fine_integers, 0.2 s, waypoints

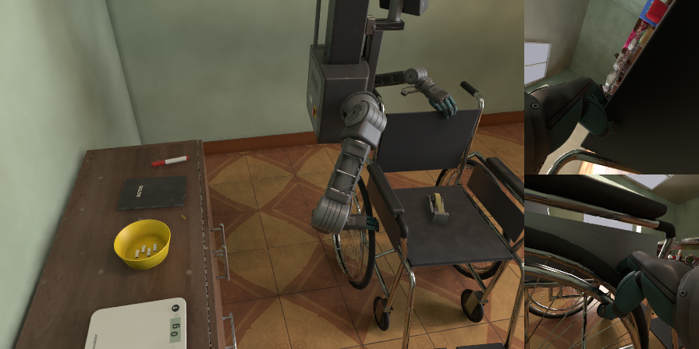R 148 -206 493, 70 27 -66, 70 -45 55, 56, tips 15 10 124, 20 85 125, 4 77 125, -13 86 121. L 491 62 846, 52 -36 -78, -7 89 -45, 9, tips 11 -29 123, 17 -51 123, 5 -55 123, -12 -62 120. Base. Camera -332 -1269 1609, 3 79 -62, 100 -4 -1
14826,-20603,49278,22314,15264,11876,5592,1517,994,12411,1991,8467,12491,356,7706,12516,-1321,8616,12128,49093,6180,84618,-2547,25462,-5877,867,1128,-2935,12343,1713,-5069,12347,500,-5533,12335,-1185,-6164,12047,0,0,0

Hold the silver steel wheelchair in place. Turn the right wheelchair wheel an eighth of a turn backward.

14313,-18304,51552,21561,15548,10803,4136,1882,4688,11610,2049,6894,12473,468,6309,12197,-1239,7952,12123,48950,5249,84586,-2455,25398,-6110,0,2009,-6413,10894,1946,-3490,11556,497,-4912,11967,-1212,-6016,12002,-7,1,4
